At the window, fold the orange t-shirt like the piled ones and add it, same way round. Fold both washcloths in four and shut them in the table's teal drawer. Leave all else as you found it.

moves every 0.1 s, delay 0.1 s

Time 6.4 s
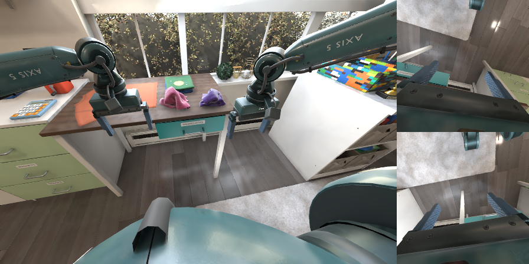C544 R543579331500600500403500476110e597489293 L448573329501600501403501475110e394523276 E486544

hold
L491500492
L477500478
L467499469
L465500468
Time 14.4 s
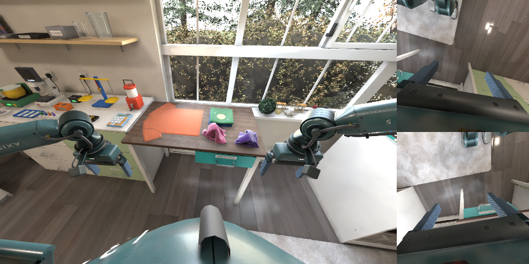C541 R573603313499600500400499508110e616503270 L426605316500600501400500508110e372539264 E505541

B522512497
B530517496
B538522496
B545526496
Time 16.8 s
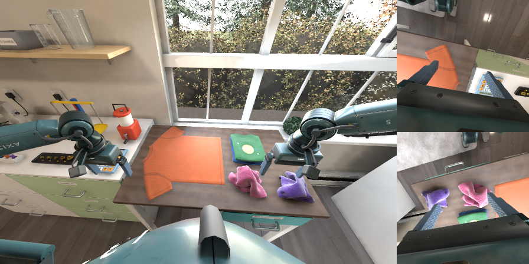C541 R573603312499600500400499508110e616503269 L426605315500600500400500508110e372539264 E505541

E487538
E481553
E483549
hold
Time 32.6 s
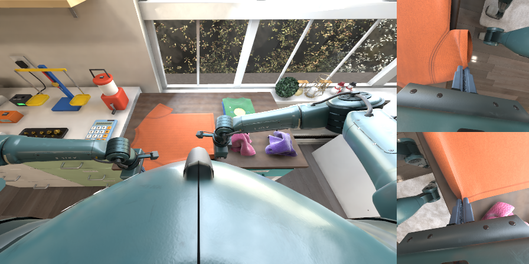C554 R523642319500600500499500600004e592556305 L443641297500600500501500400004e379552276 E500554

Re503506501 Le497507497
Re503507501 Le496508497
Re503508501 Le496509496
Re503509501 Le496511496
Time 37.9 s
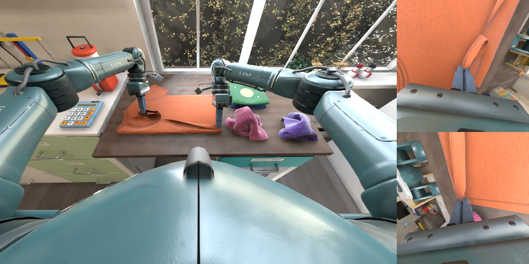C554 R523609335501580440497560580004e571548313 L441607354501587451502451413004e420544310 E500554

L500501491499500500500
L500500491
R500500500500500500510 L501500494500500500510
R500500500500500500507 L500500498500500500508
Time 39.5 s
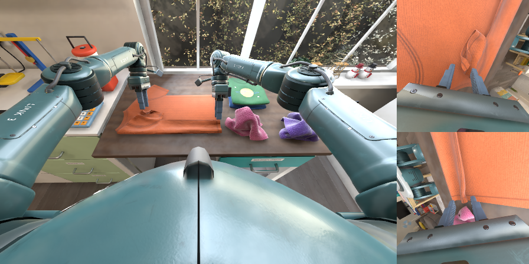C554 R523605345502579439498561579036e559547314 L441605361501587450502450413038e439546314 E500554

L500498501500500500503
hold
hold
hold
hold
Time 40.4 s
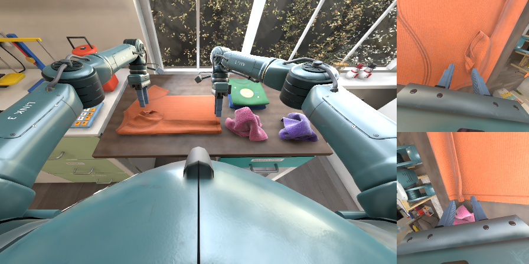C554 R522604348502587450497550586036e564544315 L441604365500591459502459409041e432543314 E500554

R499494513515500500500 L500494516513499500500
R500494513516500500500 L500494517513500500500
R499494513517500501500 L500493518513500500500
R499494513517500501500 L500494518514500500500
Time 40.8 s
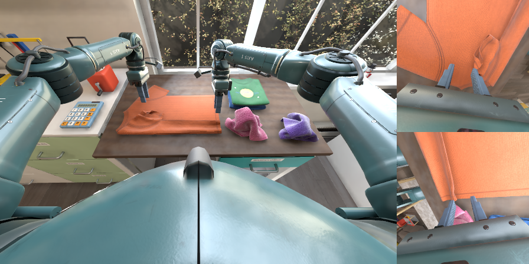C554 R522602354501596472497528596036e572539314 L441601372501597477503477403041e424539312 E500554

R499494513516501501500 L500494517513500500500
R499494512515501500500 L500494515512500500500
R500494511513500500500e511489497 L500494514511500501500
R500495509511500500500e508490498 L499495512509500500500
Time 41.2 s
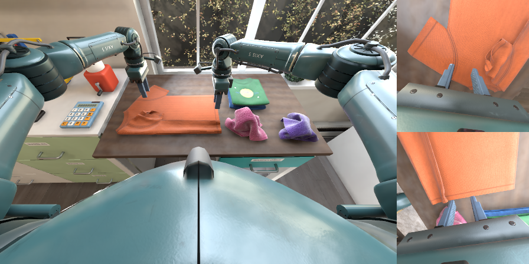C554 R521600359500600494497506600036e578535313 L441599379500600495503495400041e418536310 E500554

R500497506507500500500 L500498507505500500500
hold
hold
hold
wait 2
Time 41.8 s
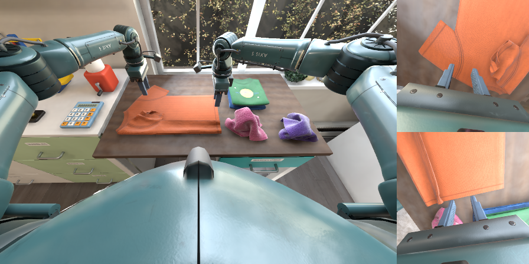C554 R521599361500600500497500600036e580533313 L441598381500600500503500400041e417535310 E500554

R501501499 L500500499
hold
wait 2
B504500500
B516500500
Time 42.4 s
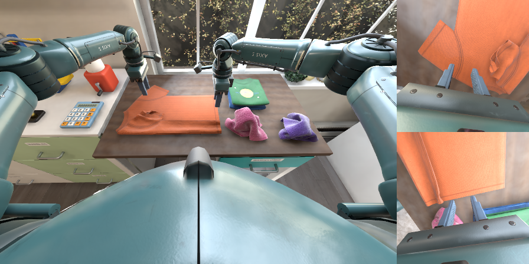C554 R522599361500600500497500600036e580533313 L441598381500600500503500400041e417535310 E500554

R500501501 B532500500
L500502502500500500500 B545500500
B549500500
B544500500
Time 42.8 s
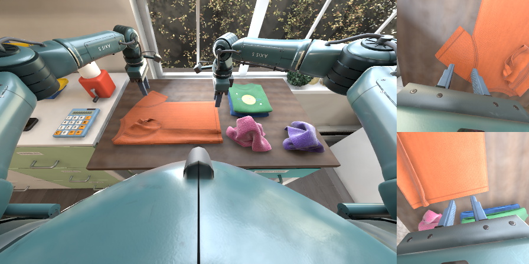C554 R522599360500600500497500600036e580533312 L441598380500600500503500400041e417535309 E500554

B532500500
B516500500
hold
hold
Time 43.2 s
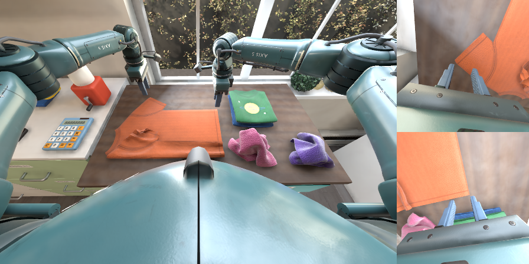C554 R522599360500600500497500600036e580533312 L441598380500600500503500400041e417535309 E500554

hold
hold
hold
hold
R500505500 L500505500
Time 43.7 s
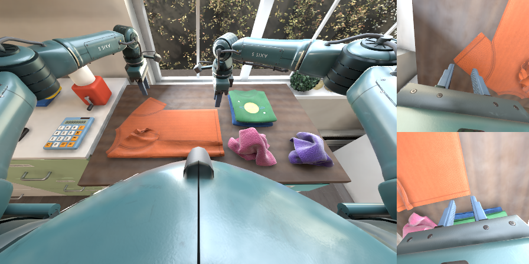C554 R522599360500600500497500600036e580533313 L441598381500600500503500400041e417535310 E500554

R500510500 L500510500
R500514500 L499514501
R499514500 L499514501
R499515500 L499515501
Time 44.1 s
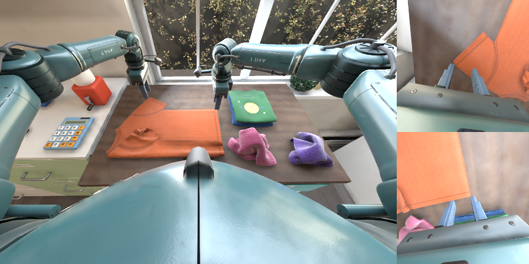C554 R522604360500600500497500600036e579536313 L441603381500600500503500400041e417538310 E500554

R499516500 L499517500
R500516500 L499517500
R500515500 L500515501
R500514500 L500513501
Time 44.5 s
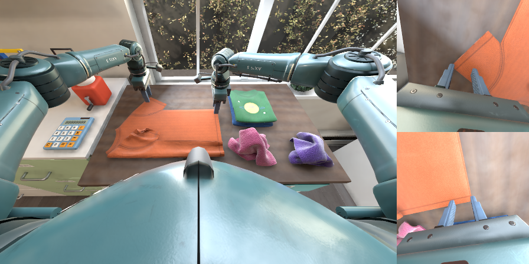C554 R522610360500600500497500600036e579539313 L440609381500600500503500400041e418541310 E500554

R500511500 L499511501
R500507500 L499507500
hold
R500501500500500500497
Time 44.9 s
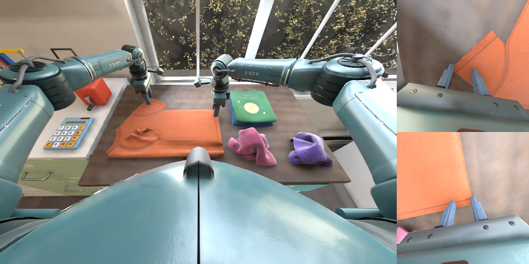C554 R522614361500600500497500600036e578541313 L440612381500600500503501400041e420543311 E500554

hold
hold
R500501501
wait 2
R500501499500500500496 L500502498500500500495
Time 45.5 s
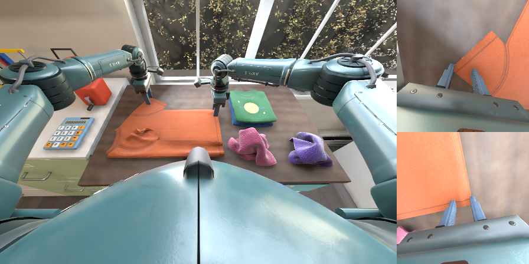C554 R521614361500600500497500600033e578541313 L440612381500600501503501400041e420543311 E500554

R500501499500500500492 L500502497500500500490
R500501498 L500502497
R500501498500500500496 L500502497499500500495
R500501498 L500502496
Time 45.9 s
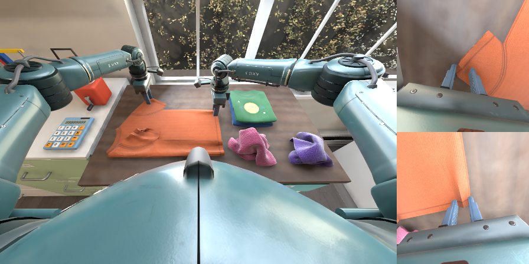C554 R521614360500600500497500600021e578541313 L440612380500600500503500400026e418543310 E500554

R500501498500500500496 L500502496500500500495
R500501497 L499502496
R500501498500500500496 L499502497500500500494
R500501498 L499502497
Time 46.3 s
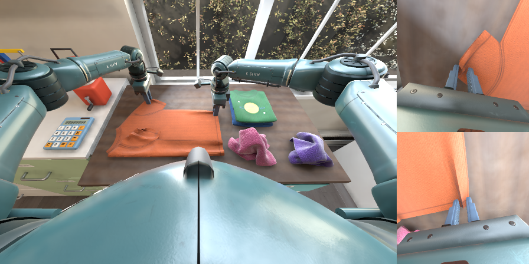C554 R521614359500600500497500600013e579541313 L440612379500600501503501400015e416542309 E500554

R500502498500500500496 L500502496499500500495
R500501498 L500502496
R500501498500500500497 L500502496499500500497
R500502497 L499502496
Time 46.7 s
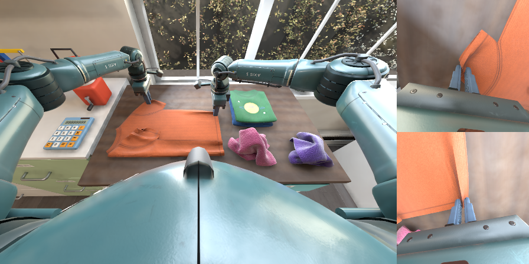C554 R521614358500600500497500600005e580541313 L440612378500600500503500400006e415542309 E500554

R500501497 L499502497500500501500
L499502497
hold
R500501500500500500490
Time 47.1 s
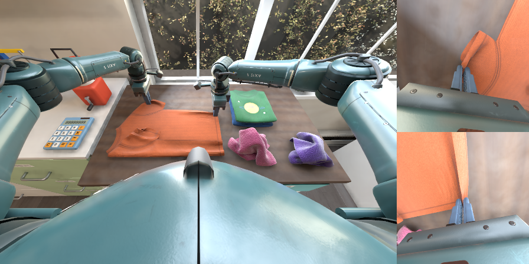C554 R521614357500600501497499600005e580541312 L440612377499600501503501400006e414542308 E500554

L500502499
hold
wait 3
R500500500501501500500 L500497498501500499500
R500498499502501500500 L500491497502501499500
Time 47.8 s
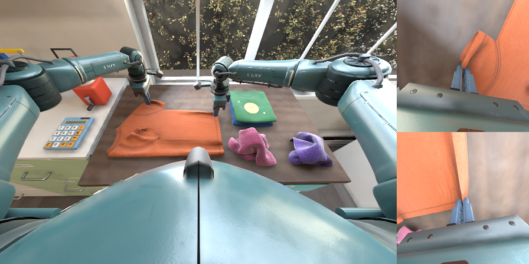C554 R521614357500600501497499600004e580541312 L440612377500600501503501400006e413541308 E500554

R500495499504500500500 L500486497503501500495
R500494499505500501500 L501483496503500500500
R500493498505500501500 L500483493504500500500
R500493497505500500500 L500481491504500500500
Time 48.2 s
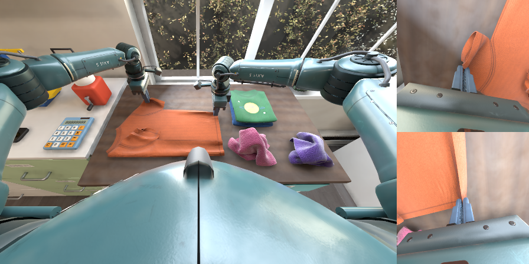C554 R521612356500600507497493600004e583539311 L441606375500600505502505400004e407537305 E500554

R500492497506500500500 L500481488504500500500
R501493496506500500500 L500480486505500500500
R501493495507500500500 L500481482505500500500
R500493495507500500500 L501482480505500500500
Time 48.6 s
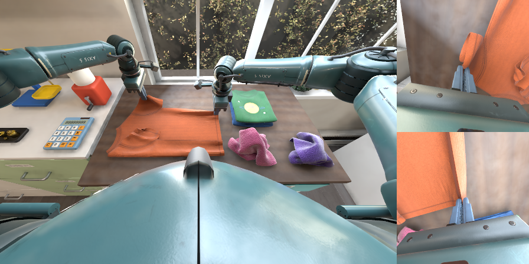C554 R522609355499599515497485599004e587536310 L440598369500599513502513401004e398533299 E500554

R500493494507501500500 L501483477505500500500
R500493493507500500500 L501484474505500500500
R500494493508500500500 L500486472506500500500
R500495492508500500500 L500489471506500500500
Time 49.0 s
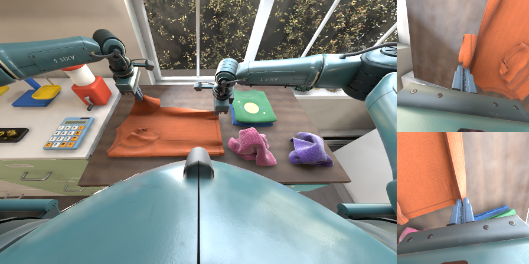C554 R522606352499596526497474596004e590534309 L441590359499598521502521402004e389529291 E500554

R500497492507500500500 L501493470506500500500e482494479
R501497492507500500500 L501496469505500500500
R501498492508500500500 L501499469505500500500
R500500492508500500500e504497498 L501502469505500500500
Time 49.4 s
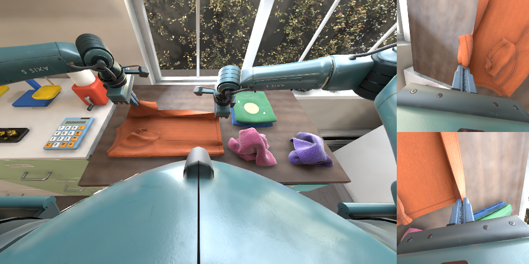C554 R522604349499593537498463593004e593533308 L441588346499595530502530405004e382528282 E500554

R500501492507500500500 L501505471506500500500
R500502493507500500500 L501508473506500500500
R500503494507501500500 L501511476505500500500
R500504494507501500500 L500514478505500500500e494504488
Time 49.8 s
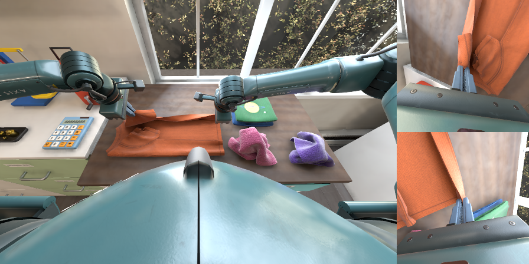C554 R522603346499589546497454589004e594532307 L441589335499593537502537407004e378530276 E500554

R500505495507500500500 L500515482505500500500
R501505496507500500500 L501515484505500500500
R501506497506500500500 L501516487505500500500
R500505497506500500500 L500516489505500500500
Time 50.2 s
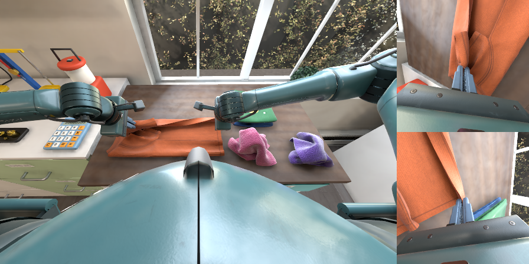C554 R522606343499583556498444583004e594535307 L442597326499589545502545411004e375534270 E500554

R500505498505500500500 L500516492504500500500
R500505498505500500500 L500515494503500500500
R500505499504500500500 L500514497503500500500
R500504500504500500500 L500512498503500500500
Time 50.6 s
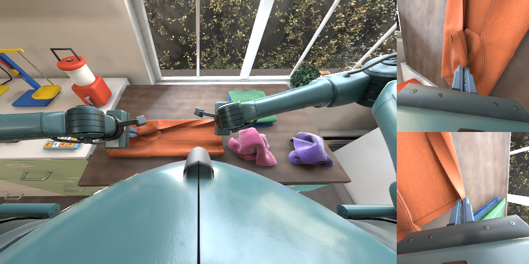C554 R522608342499579562498438579004e594538307 L442603323499587550502550413004e374537269 E500554

R500502500 L500507499502500500500
hold
hold
hold
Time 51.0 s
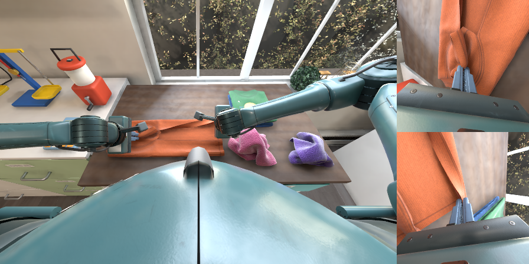C554 R522609342498577564498436577004e593539308 L442606322499585552502552415004e374539269 E500554

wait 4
R500500499 L500499498
R500500498 L500499495
R500501497 L500500495
R500500497500500500510 L500500496500500500510
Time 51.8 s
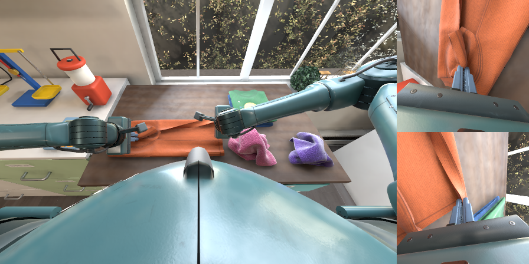C554 R522609342498577564498436577004e593539308 L442606321499585552502552415004e374539268 E500554

R500500497500500500507 L500500496499500500506
R500499498500500500511 L500500497498500500514
R501498498 L500500498498500500500
R501497497500500500518 L500499498498500500516
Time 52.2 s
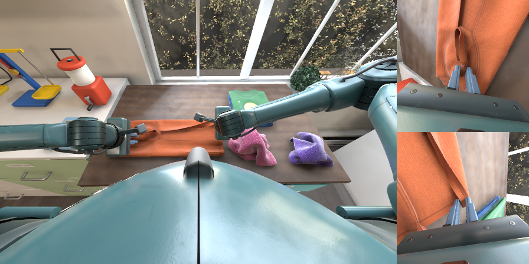C554 R522609340498577564498436577014e593539307 L442606319498586550502550414020e374539268 E500554

R500496496 L500499498498500500500
R500496496500500500518 L500499497497500500503
R500497494 L500499494495500500500
R500497491 L500499491493500499500
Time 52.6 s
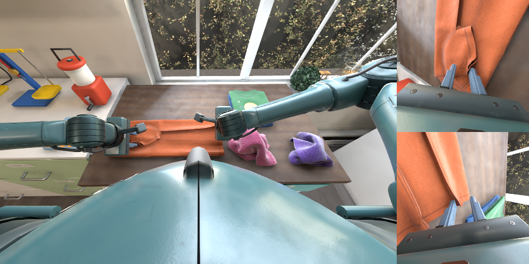C554 R522608339498577564498436577033e594538307 L442605318499588547502547412031e374538268 E500554

R500497488 L500499487491500499500
R501497486500500500503 L500499486491500500503
R501496487 L501498487491500500500
R500495488499500500500 L501497490491500500500
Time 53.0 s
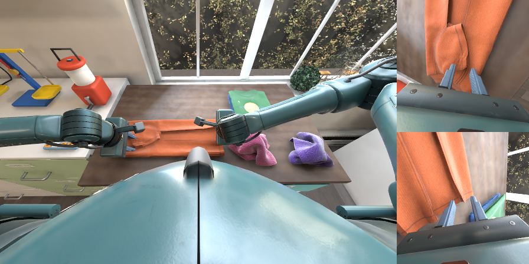C554 R522606333498577564498436577036e594539307 L442605312499594534503534406034e373537267 E500554

R500494489493500499500 L500495493491500500500
R500492490487500499500 L500492496490500500505
R500488491484500500500 L500488498490500500500
R500485490483500500503e505481497 L500485498490500500500e503490505
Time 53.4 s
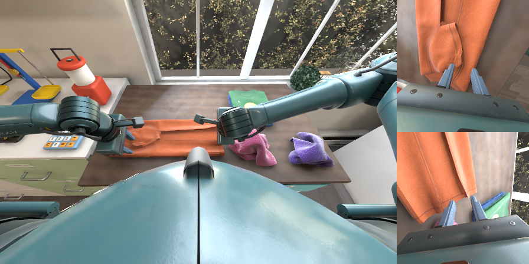C554 R522602328499586551498449586036e596534306 L442601310500598520503520402039e374534269 E500554

R500480491483500500500e504479497 L499481498490500500500e504489505
R499477492484500500504 L499478497490500500505e502489504
R500475493484500500500 L500475497490500500500e503489505
R500475494484500500500 L500475498491500500500
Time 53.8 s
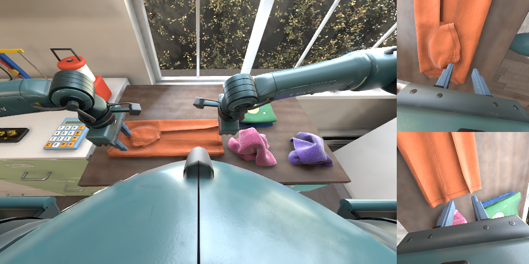C554 R522593325499596529498471596040e597527305 L442592309500600505502505400044e375530271 E500554

R500485496490500500500 L500484499494500500500
hold
hold
R500500500
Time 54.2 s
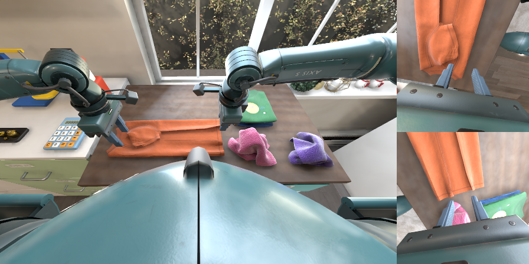C554 R522589324499598520498480598040e598525305 L442588308500600500502500400044e376528272 E500554

hold
hold
L500501499
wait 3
R499501494499506501500 L509500512499493501500
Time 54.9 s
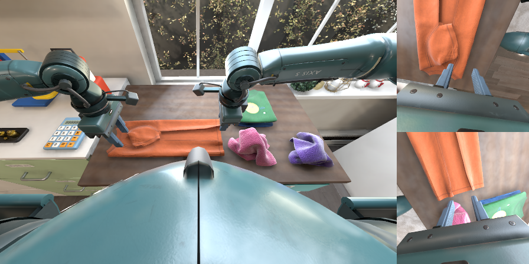C554 R522589324499598520498480598040e597525305 L442588308500600500502500400044e376528272 E500554

R498503487498513502500 L518500524499486501500
R498504485498516502500 L522501528499483501500
R498504485498516502500 L521501527499482500500
R498503486498516503500 L521501526499483500500
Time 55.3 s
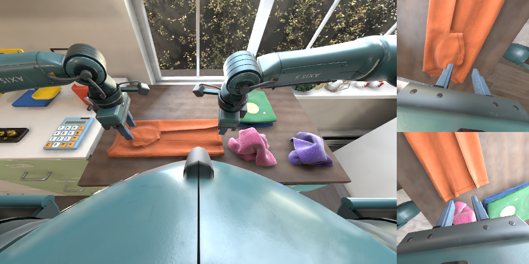C554 R522590320500598518514482597040e597525305 L448588316499600498519498402044e382527282 E500554

R499504487498516503500 L522501525499483501500
R499504488498516503500 L523501523499483501500e524496524
R498504489498515502500 L523501521499483501500e523495521
R499504490499515502500 L523501520499483500500e523497519
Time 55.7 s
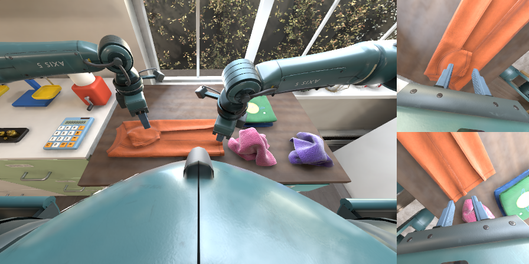C554 R521592313500599515540486591040e596527306 L459588328499600495547496412044e395525296 E500554

R499504492499516503500 L524501518499483500500
R500504494498516503500 L525501515499483501500
R499504495498516503500 L526501513499483501500
R500504497499516502500 L526503511500484501500
